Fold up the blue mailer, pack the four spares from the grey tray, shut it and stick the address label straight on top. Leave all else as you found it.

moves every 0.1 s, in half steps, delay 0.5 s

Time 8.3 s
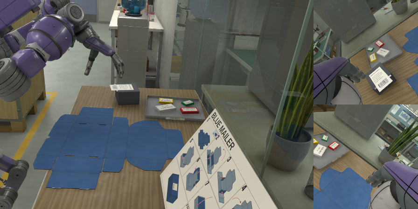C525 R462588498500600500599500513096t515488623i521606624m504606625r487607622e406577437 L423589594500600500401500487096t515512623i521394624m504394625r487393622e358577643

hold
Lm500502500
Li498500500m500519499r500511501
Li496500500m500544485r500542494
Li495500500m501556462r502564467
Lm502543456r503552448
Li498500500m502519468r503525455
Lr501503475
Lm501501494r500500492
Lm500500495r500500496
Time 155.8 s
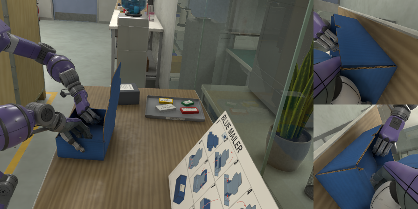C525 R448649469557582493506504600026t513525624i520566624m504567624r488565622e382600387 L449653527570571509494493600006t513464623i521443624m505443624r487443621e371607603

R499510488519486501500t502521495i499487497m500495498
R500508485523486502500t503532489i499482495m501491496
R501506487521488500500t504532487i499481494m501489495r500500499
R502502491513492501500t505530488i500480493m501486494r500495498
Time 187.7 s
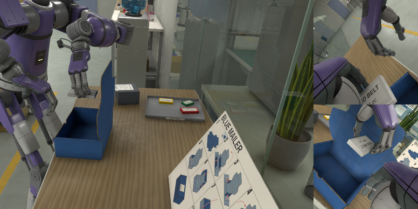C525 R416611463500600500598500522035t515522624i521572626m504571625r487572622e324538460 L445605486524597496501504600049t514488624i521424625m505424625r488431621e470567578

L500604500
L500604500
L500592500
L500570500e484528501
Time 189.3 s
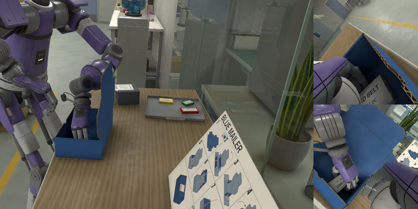C525 R416611463500600500598500522035t515522624i521572626m504571625r487572622e324538460 L445655484524597495501505600054t514490624i521421625m504420625r488428621e459596581

Lt502501500
Lt501499500
Lt501498500
Lt501497500
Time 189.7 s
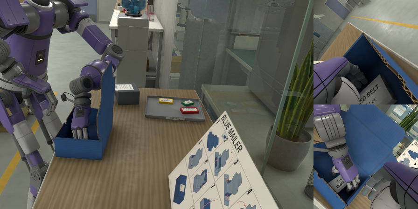C525 R416611463500600500598500522035t515522624i521572626m504571625r487572622e324538460 L446655484524597495501505600077t515502624i521410626m504410625r487411622e459596581

Lt501496500
hold
Lt501495501
Lt501495501
hold
Lt501495501
hold
L500498500t501500501i500496500m500496500r500496500
L500482500
L499456498t501502500i500496500m500496500r500496500
L499416498t499502500
L500386500t499501499
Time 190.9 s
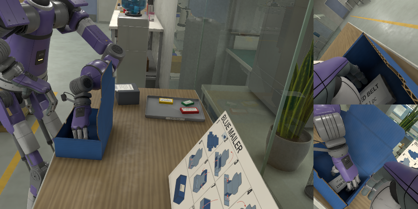C525 R416611463500600500598500522035t515522624i521572626m504571625r487572622e324538460 L446655485524597496501504600075t515500624i521410626m504410625r487409621e460596581

L502372499e531432491
L500366500e530424487
L500364500
L499368502
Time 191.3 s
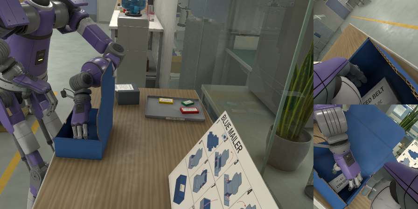C525 R416611463500600500598500522035t515522624i521572626m504571625r487572622e324538460 L446649485524597495501505600080t516500625i521405626m504405625r487405621e461595581

L500382515
L499400532499498498500
L498428559501496496500e523456531
L496452582501494496500
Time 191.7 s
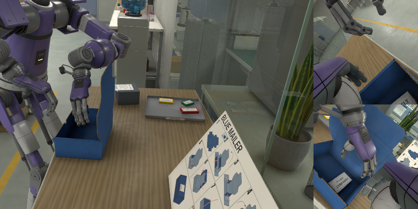C525 R416611463500600500598500522035t515522624i521572626m504571625r487572622e324538460 L446623485524597495501505600081t515501624i521405626m504405625r487405621e466582580

L497476607500492494500
L496494624502492493500
L496502632504490493500
L494504635509490495500e521492583
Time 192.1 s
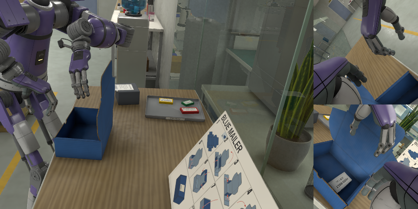C525 R416611463500600500598500522035t515522624i521572626m504571625r487572622e324538460 L445600489525597495500505600081t515501624i521405626m504405625r487405621e470570579

L497506630531490506500e515476562
L501506622553488518500
L510504618560490527500
L522502606550494530500t500496500i500502500m500503500r500503500
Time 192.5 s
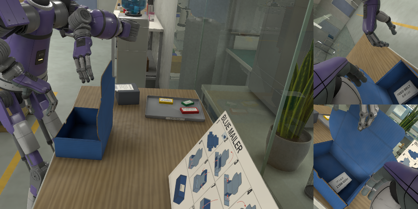C525 R416611463500600500598500522035t515522624i521572626m504571625r487572622e324538460 L445595511530595496496505600081t515501624i521405626m504405625r487404621e476567592

L542502596529500529500t500494500i500504500m500505500r500505500
L561502583506504527500i500504500r500505500
L583502566481504514500t500496500i500504500m500505500r500505500
L600502553464504498500i500504500
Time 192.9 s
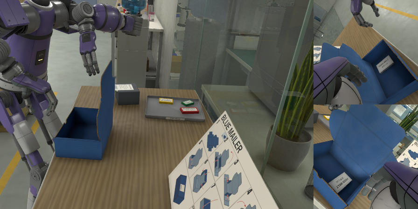C525 R416611463500600500598500522035t515522624i521572626m504571625r487572622e324538460 L444596538524595521489482598081t515501624i521405626m504405625r487404621e479563606

L613502541457498475500t500495500i500502500m500501500
L619502531459492458500t500499500m500501500
L625502525467486449500i500501500e444498595
L626502520474484451500
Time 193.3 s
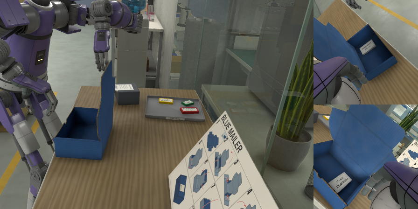C525 R416611463500600500598500522035t515522624i521572626m504571625r487572622e324538460 L453596557506594534495466594072t515496624i521409626m504410625r487409621e479564625

L628502520485488469500
L630502517
L636500518499498496500
L631502515
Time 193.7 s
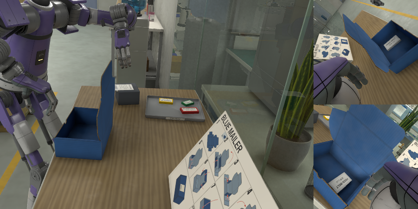C525 R416611463500600500598499522035t515522624i521572626m504571625r487572622e323538460 L477596564525597507489496599066t515493624i521411626m504412625r487412621e468568654

L630502517501498496500
L630502517
L632502517499498498500
L625506515499498498500e532500445
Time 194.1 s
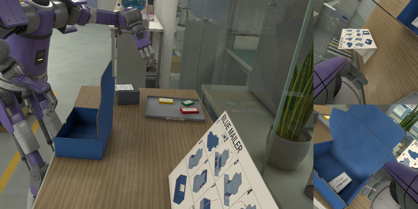C525 R416611463500600500598500522035t515522624i521572626m504571625r487572622e324538460 L504596569542591501483507598066t515493624i521412626m504412625r487412621e462567663

L610522513
L593540511
L566566506
L542588503
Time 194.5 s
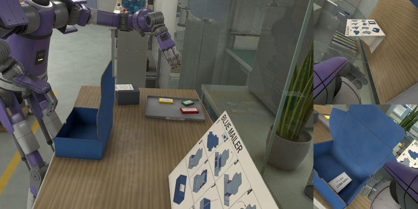C525 R416611463500600500598500522035t515522624i521572626m504571625r487572622e324538460 L531597573543590502482507598066t515493624i521412626m504412625r487412621e466569656

L521612500
L508626498
L499634498
L499628498e489548476
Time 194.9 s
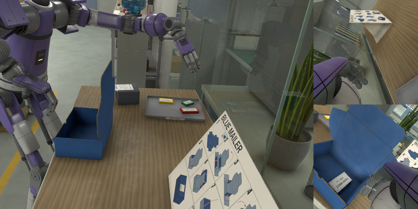C525 R416611463500600500598500522035t515522624i521572626m504571625r487572622e324538460 L553602576544590502481507598066t515493624i521412626m504412625r487412621e472570645

L500600500499498498500
L499568498
L498534499
hold
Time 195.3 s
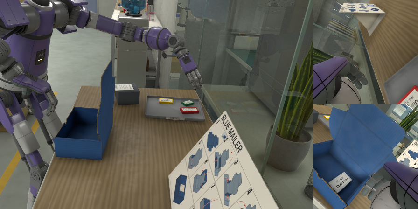C525 R416611463500600500598500522035t515522624i521572626m504571625r487572622e324538460 L557625576544590502481507598066t515493624i521412626m504412625r487412621e472579639

L501500502
hold
L500500500
L499502498
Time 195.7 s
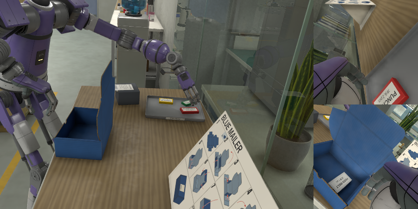C525 R416611463500600500598500522035t515522624i521572626m504571625r487572622e324538460 L557644576544590502480508598066t515493624i521412626m504412625r487412621e470587635

L499512496
L498526494
L500538492
L501542496
L499536498
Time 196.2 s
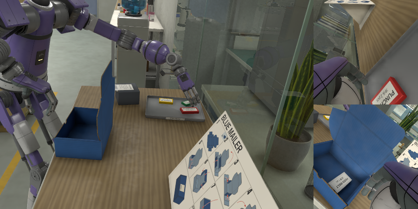C525 R416611463500600500598500522035t515522624i521572626m504571625r487572622e324538460 L557644576544590502480508598066t515493624i521412626m504412625r487412621e470588634

L500528500
L500516500
hold
hold
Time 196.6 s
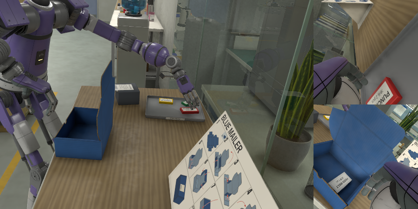C525 R416611463500600500598500522035t515522624i521572626m504571625r487572622e324538460 L556649575544590502480507598066t515493624i521412626m504412625r487412621e470590632

Lt501494500i500504500m500505500r500505500
hold
Li500504500m500505500r500505500
Lt501494500i500504500m500505500r500505500
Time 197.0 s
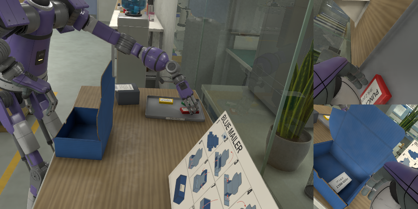C525 R416611463500600500598500522035t515522624i521572626m504571625r487572622e324538460 L556654575544590502480508598067t514494624i521412626m504412625r487412621e469592628

Li500504500m500505500r500505500
Li500505500m500505500r500505500
Lt501496501i500505500m500505500r500505500
Lt501495501i500505500m500505500r500505500
Lt501495500i500505500m500505500r500505500
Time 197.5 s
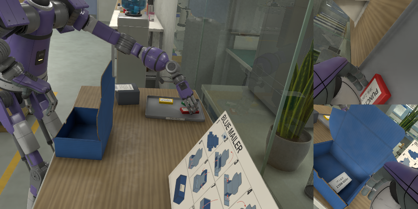C525 R416611463500600500598500522035t515522624i521572626m504571625r487572622e324538460 L557655575544590502480507598059t514490624i521416626m504417626r487417621e469592628

Lt502495500i500505500m499506500r500505500
Lt502498500i500501500m500501500r500505500
Lt502493499i500503499m500501499
Lt502488499i500505499m500502499
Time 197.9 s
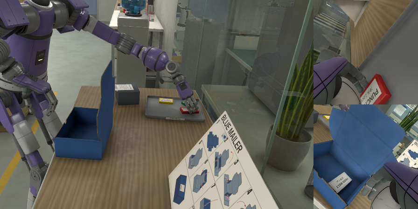C525 R416611463500600500598500522035t515522624i521572626m504571625r487572622e324538460 L557655575544590502480507598050t514487624i521421626m504423626r488422621e469592628

Lt502486498i500507499m500504499
L499498498m500504499
L499492498t502486498i500508499m500505499r500502500
L500482500i500509499m500506499
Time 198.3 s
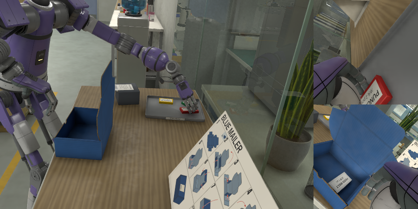C525 R416611463500600500598500522035t515522624i521572626m504571625r487572622e324538460 L557655575544590502480507598045t513486625i521425626m504427626r488429621e469592628

L502466501t501487498
L500462500
L499466498
L500478500
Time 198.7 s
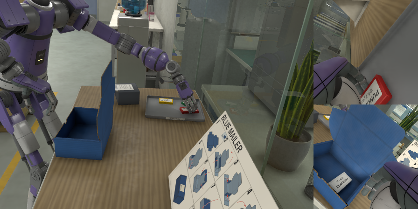C525 R416611463500600500598500522035t515522624i521572626m504571625r487572622e324538460 L556655575544590502480507598043t514484624i521425626m504426626r488431621e469592629

hold
hold
hold
L500476500
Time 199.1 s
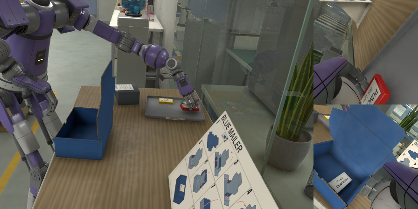C525 R416611463500600500598500522035t515522624i521572626m504571625r487572622e324538460 L556649575544590502480508598042t514483624i522425626m504428625r488432621e470590631

L498448499502500501500e506472521
L489414497506502500500e509454533
L473394493515506500500t500488498i499510498m501503499e510444537
L446390484529512498500
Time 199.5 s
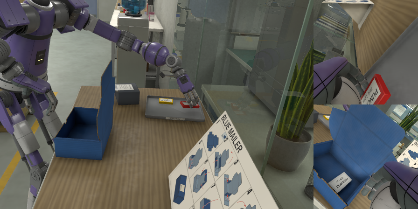C525 R416611463500600500598500522035t515522624i521572626m504571625r487572622e324538460 L557646575544590502480507598042t514483624i522425626m504428625r488432621e470589633

L421402479543518498500
L405408473551520498500
L399410473554520499500
L395420474546516500500
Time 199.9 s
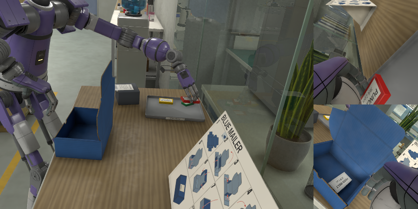C525 R416611463500600500598500522035t515522624i521572626m504571625r487572622e324538460 L556637575544590504481505598042t514483624i522425626m504428625r488432621e471584636

L389424473537512498500
L384436472524506497500e510464485
L382446473514502498500
L378458474501496498500
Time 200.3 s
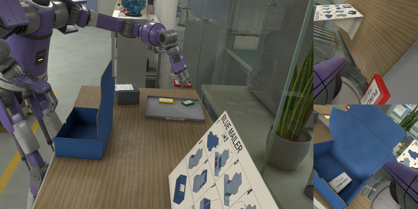C525 R416611463500600500598500522035t515522624i521572626m504571625r487572622e324538460 L541616572547585522491479597042t514484624i522425626m505428625r488432621e473573641

L372464472489490497500
L372472472479484498500
L369478471475482499500
L369480471476478503500e510496456
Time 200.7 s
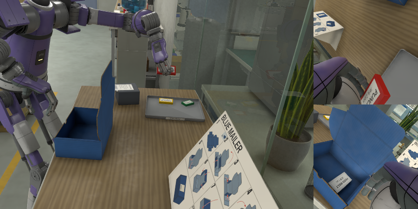C525 R416611463500600500598500522035t515522624i521572626m504571625r487572622e324538460 L520601567552576539498455589042t514483624i522425626m505428625r488432621e475565638

L370484468481476505500e515468435
L381492463491476511500e515438415
L389504454499478513500e511424393
L406516448500482508500e502428389
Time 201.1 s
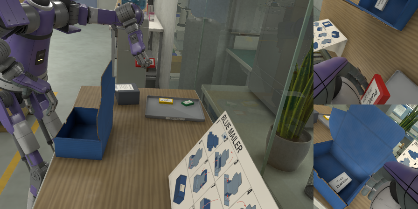C525 R416611463500600500598500522035t515522624i521572626m504571625r487572622e324538460 L491592561551578537490463592042t514483624i522425626m505428625r488432621e477563635

L419530442494488502500e490440391
L436546437487498497500e488478408
L449560431480508495500e491520424
L469574426470520496500e496554457
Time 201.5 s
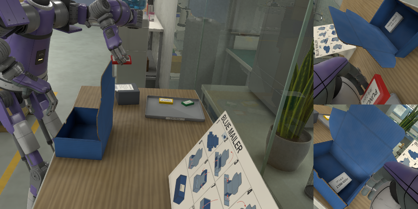C525 R416611463500600500598500522035t515522624i521572626m504571625r487572622e324538460 L466590554542583536476472593042t514483624i522425626m505428625r488432621e480553619

L480586421462528496500e501580487
L489596416462532498500e498598501
L493596415471530502500
L496602420482526503500
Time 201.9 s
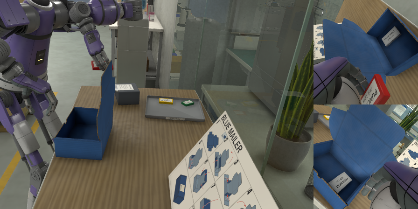C525 R416611463500600500598500522035t515522624i521572626m504571625r487572622e324538460 L452596543540585536470475592042t514483624i522425626m505428625r488432621e478546603

L497600430488520503500
L498604449493514504500e482566488
L500604469495508504500e481562493
L501602487e482560501
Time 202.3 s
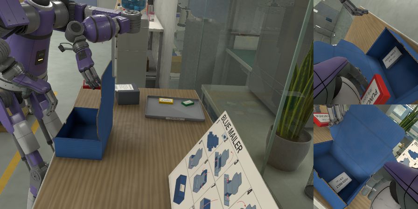C525 R416611463500600500598500522035t515522624i521572626m504571625r487572622e324538460 L447613526546588509485498599042t514484624i522425626m505428625r488432621e478560596

L501594498498502501500e481558505
L502570501e483542507
L501546502t501490499i499507499m500502500
L500518500t500497500i500502500m500501500
